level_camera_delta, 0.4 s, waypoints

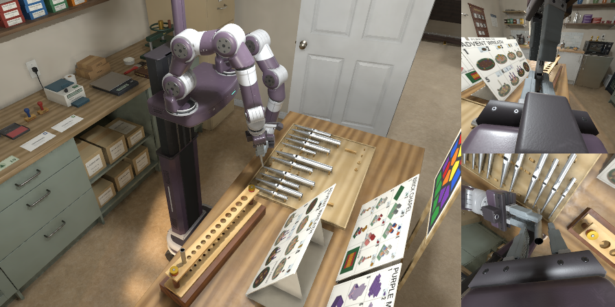R 117 885 1116, 14 95 29, 19 26 -95, 40. L 126 929 1139, -23 -9 -97, -97 14 22, 15. Base. Camera 1147, 0 63 77, 100 0 0

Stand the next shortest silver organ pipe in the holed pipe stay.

R500500500499499500468 L500500500500500500494 B500500500
